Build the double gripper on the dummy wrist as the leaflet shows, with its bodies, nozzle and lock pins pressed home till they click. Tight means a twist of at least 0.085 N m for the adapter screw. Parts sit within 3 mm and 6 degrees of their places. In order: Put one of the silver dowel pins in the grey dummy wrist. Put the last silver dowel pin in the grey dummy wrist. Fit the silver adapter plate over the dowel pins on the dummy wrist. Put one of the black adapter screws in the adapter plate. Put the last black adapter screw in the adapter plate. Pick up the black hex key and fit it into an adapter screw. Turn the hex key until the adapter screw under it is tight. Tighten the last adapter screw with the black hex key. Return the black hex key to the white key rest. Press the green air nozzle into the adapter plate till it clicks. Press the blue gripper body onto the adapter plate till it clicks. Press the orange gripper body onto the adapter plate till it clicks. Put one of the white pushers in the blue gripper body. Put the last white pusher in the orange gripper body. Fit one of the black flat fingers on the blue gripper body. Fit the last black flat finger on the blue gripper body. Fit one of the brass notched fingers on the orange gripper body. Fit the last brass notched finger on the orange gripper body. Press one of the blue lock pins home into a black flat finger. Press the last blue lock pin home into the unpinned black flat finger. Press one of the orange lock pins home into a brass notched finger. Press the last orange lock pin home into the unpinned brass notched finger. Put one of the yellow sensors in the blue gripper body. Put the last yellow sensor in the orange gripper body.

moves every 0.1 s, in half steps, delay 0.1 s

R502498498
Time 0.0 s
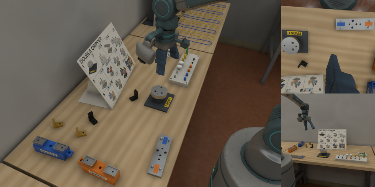C543 R522629419501600499442500419090e594529368

R502502498
R502516498e498518502
R502532498e498536502
R502546498e496546504
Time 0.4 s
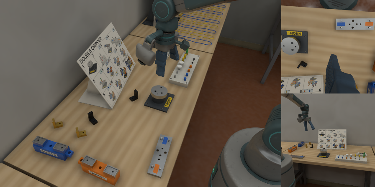C543 R522631418501600499442500419090e593530368

R500550500e494544503
R502548500e496544504
R502542498e498544502
R502538498e500544500
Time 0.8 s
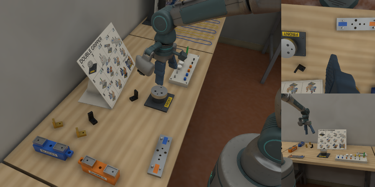C543 R522643419501600499442500419090e593542368

R502538498e498544500
R502530498e500544500
R502516498e502530498
hold
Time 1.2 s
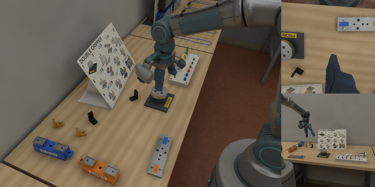C543 R522649418501600499442500419090e593549368

hold
hold
hold
R508502519498498502460
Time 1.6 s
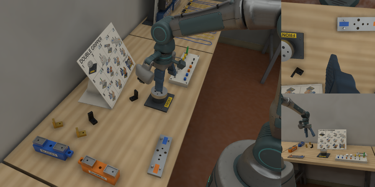C543 R522650418501600499442500419090e594550368

R516506542498496502460
R525512569496496502460
R532518586494494503500
R537524596492494503460
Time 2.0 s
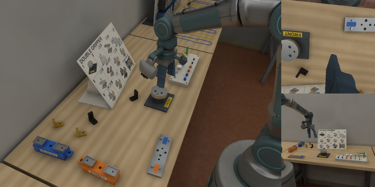C543 R526652431499600495445495417050e591552374

R538528598494494503464
R536528598494494503500
R536528600494492503500
R536530600493492505500
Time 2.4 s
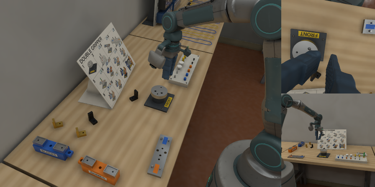C543 R532658450497599490448489415014e588555385

R536532598495494506500
R537534596496494504500
R535534594496494504500
R535538596494494503500
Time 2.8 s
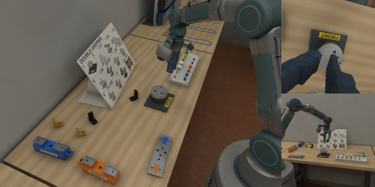C543 R539665471494598484453483413014e586564402

R535538594494494503500
R533542594495494506500
R533546590495494506500
R532552584496494504500
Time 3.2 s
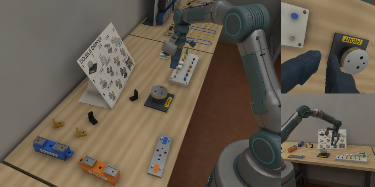C543 R546674492491597478458476412014e586577420

R527556575496494504500
R519554554
R513546531500498502500
R505524511
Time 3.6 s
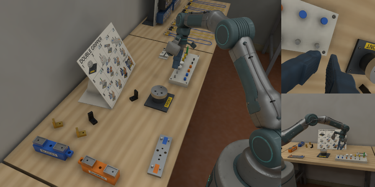C543 R551685506490596474462472412014e587594435

R500506500
hold
hold
hold
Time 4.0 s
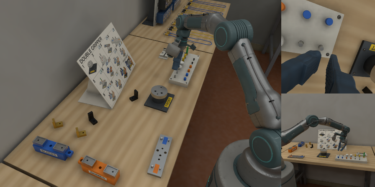C543 R552688507489596474462472412014e587597437

hold
R501496494
R501494494
hold
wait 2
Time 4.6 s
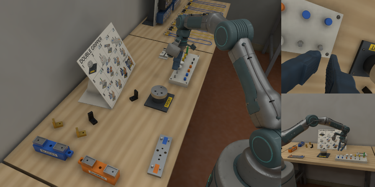C543 R551687507489596475462472412014e587597437

R505502490500498500500
R507508487498498500500
R507514489
R503520494
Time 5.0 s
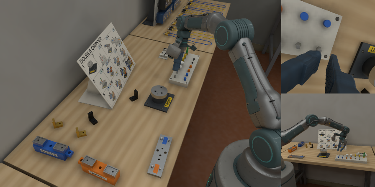C543 R552689505490596474463472412014e587596436

R500528496
R500534496
R500534498
R500532498
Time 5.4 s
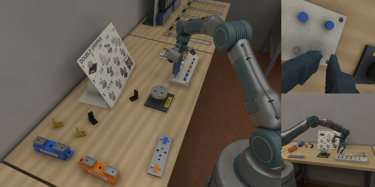C543 R552695505490596473463471412014e587598438

R500526496
R500520496
R500512498
R500508498
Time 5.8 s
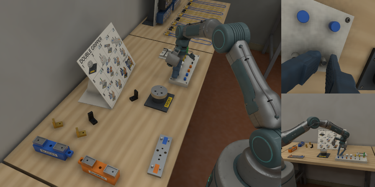C543 R552702505490596473463471412014e587601439

R502504498
hold
R502500496
hold
hold
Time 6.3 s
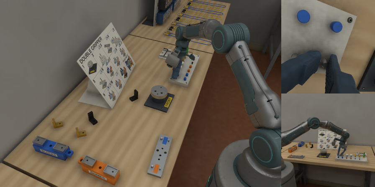C543 R552702505489596474463471412014e587602440

R500500496500500500486
hold
hold
hold
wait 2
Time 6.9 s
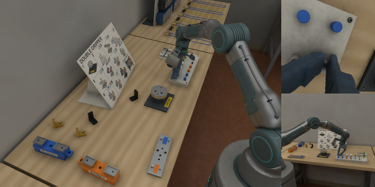C543 R552702505489596473463471412008e587602440

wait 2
R500492496
R500484496
R500474496
R500466496
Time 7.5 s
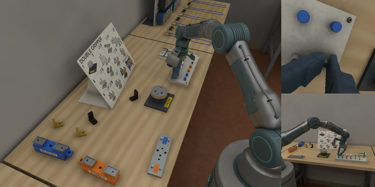C543 R552701505489596473463471412008e587601439

R493452487
R483436472498500500500
R467430450
R454432435496500502500
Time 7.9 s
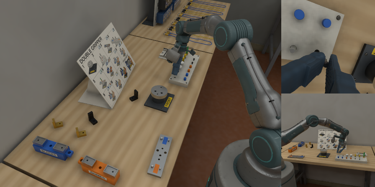C543 R551692503489596473463471412007e587596436

R447440424
R444450418494500501500
R442460416494500501500
R440468414494500503500
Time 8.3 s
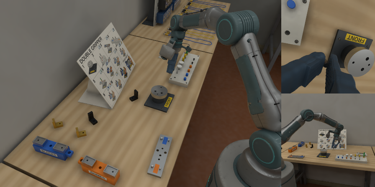C543 R539679486489595471463468413007e582581423

R440476412494500503500
R440488412
R446512420496500502500
R454532433496500502500
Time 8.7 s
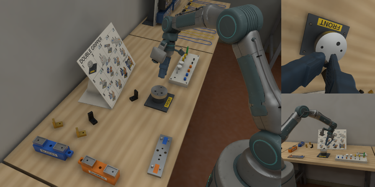C543 R528676471487594468463466413007e579576416

R472544459
R490542483498500502500
R499526494
hold
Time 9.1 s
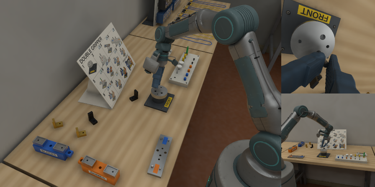C543 R521684461487593466464464414007e575577414

hold
hold
R500502498502500500500
R502506500
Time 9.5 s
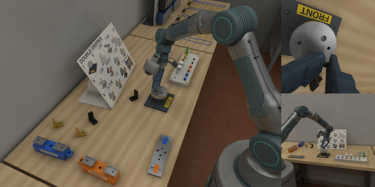C543 R521685461487593466464463414007e575577414

R502508500
R500506498
R500504498
R500504496
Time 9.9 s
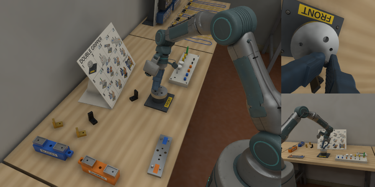C543 R521687462486593466464464414007e575578415

R500506498
R500506498
hold
hold
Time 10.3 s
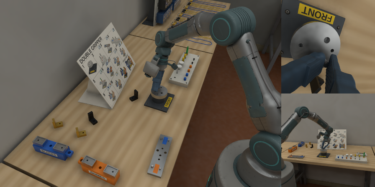C543 R521689462487593466464464414007e574578416

hold
R500500496
R500504496
R500508496
R500506498
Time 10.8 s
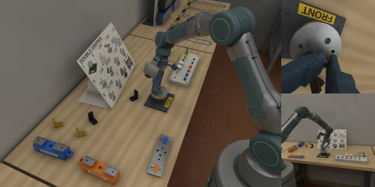C543 R521690462486593466464464414007e574579416

hold
hold
hold
R500498496500500500510
R500498496500500500507
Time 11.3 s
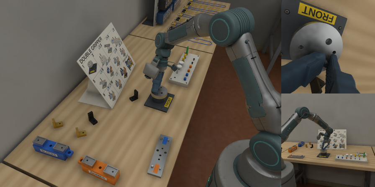C543 R521691462486593466464464414007e574579416

hold
hold
hold
R500496496
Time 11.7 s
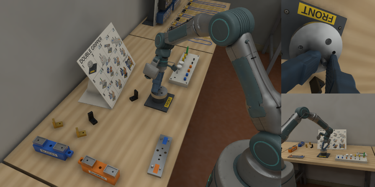C543 R521691462487593466464464414014e574579416

R499496494
hold
R500498496
hold
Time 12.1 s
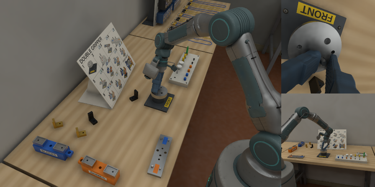C543 R521691461487593466464464414015e574579416

hold
R500484498
R502468498
R507450507500504500500
R514442519502512498500
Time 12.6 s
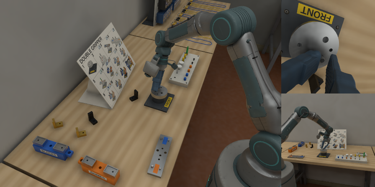C543 R521687461486593466464464414015e575578415

R524444539502522496500
R535456552503530494500
R540472562505534494500
R540482562505534494500
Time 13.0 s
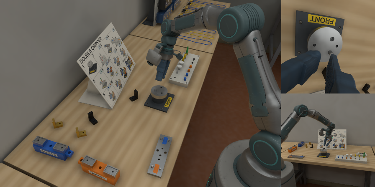C543 R528676472483594471446467423015e581575415

R540492560505534494500
R540498560504534496500
R540502562504534496500
R540504562504534496500
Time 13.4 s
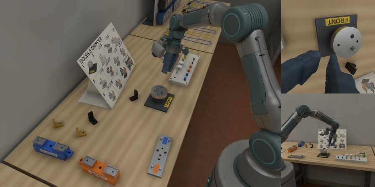C543 R536676486480596478427471438015e585577420

R540510562504534498500
R540512560504534498500
R540518560504534498500
R540520562504534500500
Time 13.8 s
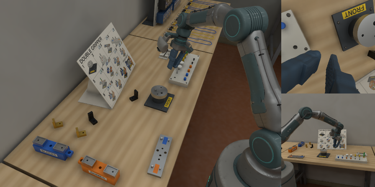C543 R544678498477596484415473455015e588580424

R540528562502534500500
R540534560502534500500
R537546556504532500500
R531556549504528502500
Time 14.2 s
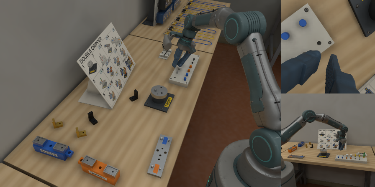C543 R552686511474596491407473477015e592587431

R521556530502520502500
R511546513
R502524500
hold
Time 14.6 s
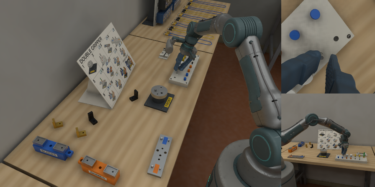C543 R555697518472596495405472488015e594594437

hold
hold
R502506498
R502514498502500500500
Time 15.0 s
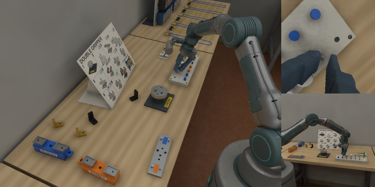C543 R555697518472596495405472487015e594594437

R502518498
R500516498
R500512496
R500508496
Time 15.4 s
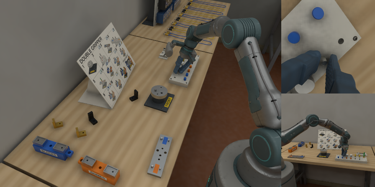C543 R555702518472596496405472487015e594596438

hold
R500502496
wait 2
R500500498500500500486
hold
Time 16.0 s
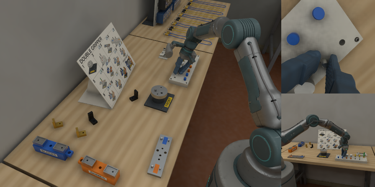C543 R555702518472596496405472487015e594596438

hold
hold
hold
hold
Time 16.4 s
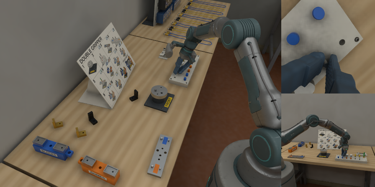C543 R555702518472596496405472487008e594596438

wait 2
R500492496
R500484496
R500476496
R501468494
R495452485500504500500
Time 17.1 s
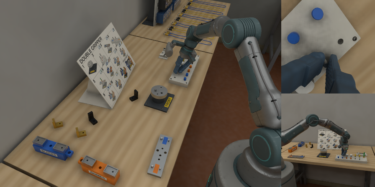C543 R555700517472596496405472487008e594594437

R487436471500508500500
R475430447500514500500
R467434428500518500500
R462442418500520502500
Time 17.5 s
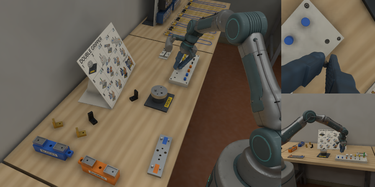C543 R553689512472596498404472493008e594585430

R460450414500522502500
R459458411500522502500
R457462409500524504500
R457470407500524504500
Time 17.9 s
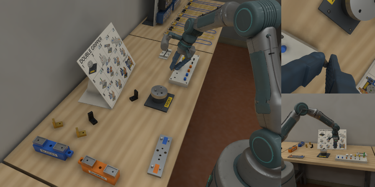C543 R543678492471596504405471510008e592567410

R455478405500524504500
R455488403500524504500
R455500407500524504500
R462520416500520504500
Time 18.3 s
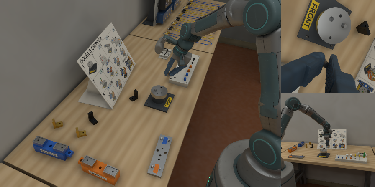C543 R535675475470595509408468525008e591561399

R469540433500516504500
R482548458500510504500
R494544481
R501526494
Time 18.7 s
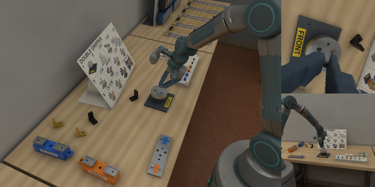C543 R528683461468594513413466536008e587559394

R502508496500500500500
R500496498
hold
R500498498
